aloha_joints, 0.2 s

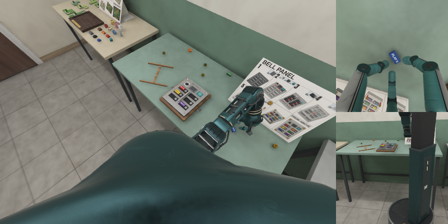R joints 55 39 68 -42 -106 -99, 308 -448 904, 0 0 -100, 86 51 0, 33, tips 0 -17 153, 32 18 152, -18 10 153. Torso joints 696. Base. Head -7 62. Camera 94 -8 1571, 47 -5 -88, -12 -99 0
[0.959, 0.688, 1.193, -0.732, -1.854, -1.723, 0.22, 0.000, -0.017, 0.153, 0.032, 0.018, 0.152, -0.018, 0.010, 0.153, 0.696, 0.000, 0.000, 0.000, -0.117, 1.083]

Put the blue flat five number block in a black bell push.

[0.959, 0.688, 1.193, -0.732, -1.854, -1.723, 0.20, 0.000, -0.016, 0.153, 0.032, 0.019, 0.152, -0.014, 0.008, 0.152, 0.696, 0.000, 0.000, 0.000, -0.117, 1.083]
